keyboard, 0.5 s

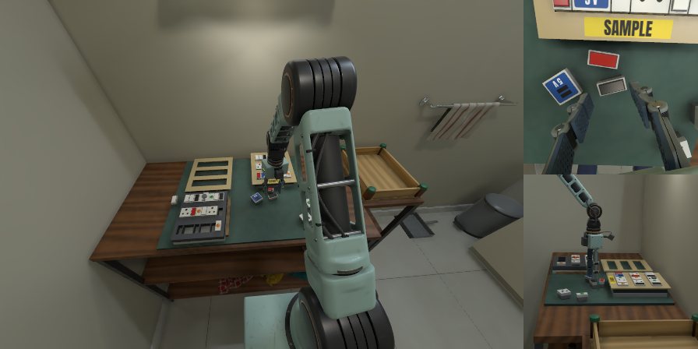R 53 625 527, 0 100 -1, 93 0 36, 57. Base. Camera 710, 0 70 71, 100 0 0

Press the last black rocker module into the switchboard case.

> d3 f15 w2 e1
